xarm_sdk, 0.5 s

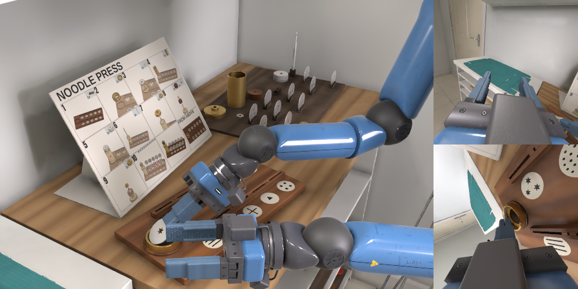R 596 130 68, 66 44 -60, -50 -34 -80, 1. L 533 336 191, 96 26 0, 26 -96 0, 63. Base. Camera 384 842 670, 15 -85 -50, -98 -18 1
right.set_servo_cartesian([595.9, 129.9, 68.1, -127.0, -0.1, -56.2])
right.set_gripper_position(7)
left.set_servo_cartesian([532.7, 336.3, 191.3, -10.5, -89.8, -154.3])
left.set_gripper_position(569)
base.move(0.0, 0.0, 0.0)

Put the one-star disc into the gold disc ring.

right.set_servo_cartesian([597.7, 132.2, 59.5, -127.0, -0.1, -56.2])
right.set_gripper_position(115)
left.set_servo_cartesian([532.8, 336.2, 191.3, -10.9, -89.8, -153.9])
base.move(-0.1, 0.0, 0.0)
